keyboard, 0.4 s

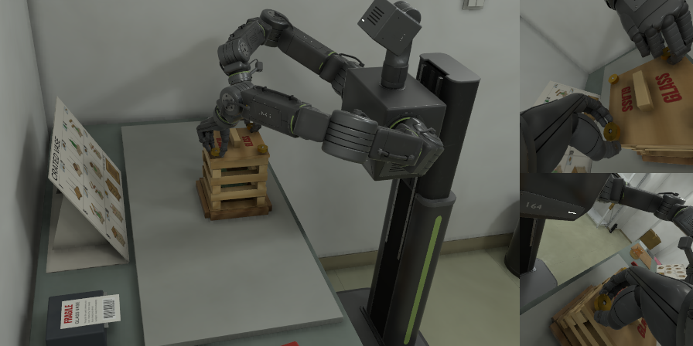R 14 735 1423, 0 100 1, 47 1 -88, 20, tips 11 23 105, 20 56 105, 5 56 105, -8 34 54, -18 33 48. L -75 730 1275, 2 100 -2, 70 -3 -71, 30, tips 12 -17 104, 21 -60 105, 6 -60 105, -8 -34 48, -18 -35 43. Base. Camera 1788, 3 53 85, 100 -5 0

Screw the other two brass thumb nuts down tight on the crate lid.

R> w1 e45 x15 thumb 0 1 0 index 0 -3 0 middle 0 -2 0 ring 0 0 -1 little 1 0 -2 L> q47 index -1 -2 0 ring 0 0 3 little 1 0 4
